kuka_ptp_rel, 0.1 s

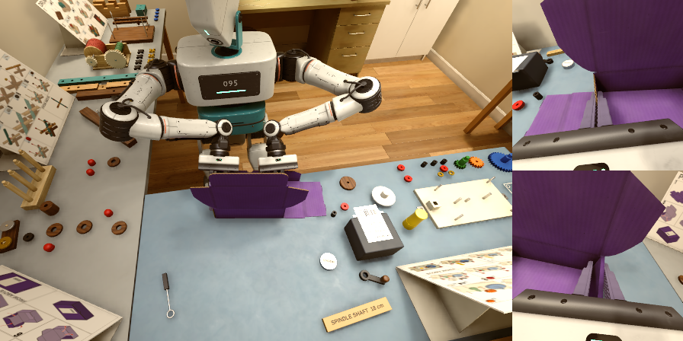R joints 104 15 -117 129 -141 99 -57, 484 -92 47, 83 -16 -53, -13 -99 10, 23. L joints 103 32 -125 135 -158 83 118, 498 123 25, 84 -2 -54, -3 -100 0, 2. Torso joints 230. Base. Camera 879 -29 771, -58 10 -81, 15 99 1

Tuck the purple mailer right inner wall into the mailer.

R: PTP_REL {A1 -0.03, A2 2.02, A3 -0.06, A4 1.46, A5 -1.81, A6 -1.13, A7 1.50}
R: GRIP(13.2)
L: PTP_REL {A1 0.01, A2 -0.04, A3 0.02, A4 0.03, A5 0.03, A6 0.07, A7 0.01}
L: GRIP(0.0)
